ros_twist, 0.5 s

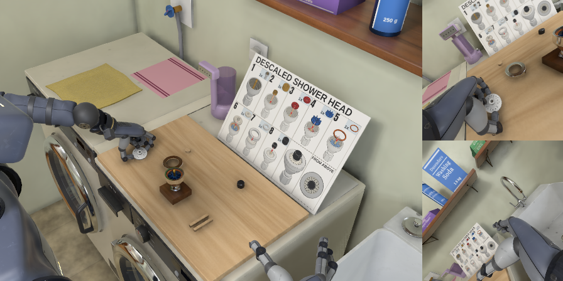R 457 -273 315, 50 86 -10, 86 -51 -7, 96, tips 15 -12 123, 21 106 124, 4 106 125, -13 107 122, -28 104 102. L 488 380 22, 10 -16 -98, -99 -1 -10, 25, tips 16 -19 107, 16 -74 108, 6 -44 71, -10 -40 63, -21 -40 58. Camera 89 -569 930, 44 63 -64, 82 -57 0

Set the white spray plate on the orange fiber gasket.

right_twist: {linear: {x: 0.000, y: 0.000, z: 0.000}, angular: {x: 0.00, y: 0.00, z: 0.00}}
right_gripper: {position: 0.096}
right_thumb: {thumb_x: 0.000, thumb_y: 0.000, thumb_z: 0.000}
right_index: {index_x: 0.000, index_y: 0.000, index_z: 0.000}
right_middle: {middle_x: 0.000, middle_y: 0.000, middle_z: 0.000}
right_ring: {ring_x: 0.000, ring_y: 0.000, ring_z: 0.000}
right_little: {little_x: 0.000, little_y: 0.000, little_z: 0.000}
left_twist: {linear: {x: 0.003, y: -0.109, z: 0.106}, angular: {x: -0.18, y: 0.05, z: 0.16}}
left_gripper: {position: 0.010}
left_thumb: {thumb_x: -0.001, thumb_y: -0.003, thumb_z: -0.001}
left_index: {index_x: 0.001, index_y: 0.003, index_z: -0.002}
left_middle: {middle_x: 0.000, middle_y: 0.000, middle_z: -0.008}
left_ring: {ring_x: 0.000, ring_y: -0.001, ring_z: -0.008}
left_little: {little_x: -0.001, little_y: -0.002, little_z: -0.007}
